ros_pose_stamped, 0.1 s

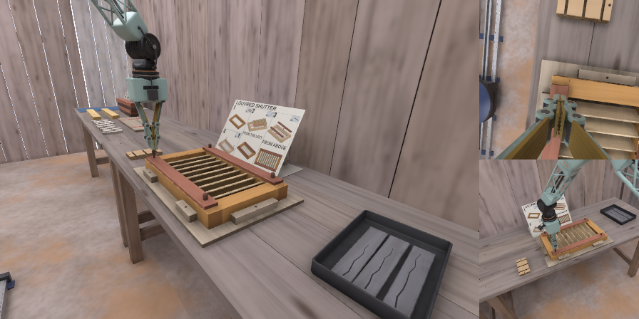R 814 335 119, 0 0 -100, 100 0 0, 0. Camera 526 -575 388, 58 74 -34, 79 -61 3
pose: {position: {x: 0.8142, y: 0.3353, z: 0.1187}, orientation: {x: 0.707, y: 0.707, z: -0.002, w: 0.000}}
gripper: {position: 0.0000}

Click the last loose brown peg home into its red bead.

pose: {position: {x: 0.8143, y: 0.3353, z: 0.1167}, orientation: {x: 0.707, y: 0.707, z: -0.001, w: 0.001}}
gripper: {position: 0.0002}
